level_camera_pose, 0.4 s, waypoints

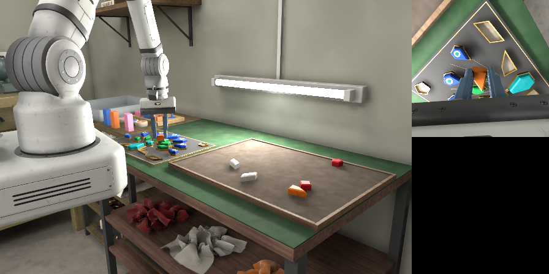R -158 287 1071, 0 100 0, -100 0 -9, 23. Base. Camera 355, -1 27 96, 100 3 0
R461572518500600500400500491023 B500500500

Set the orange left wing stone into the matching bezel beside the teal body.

R444572528500600500416500446013
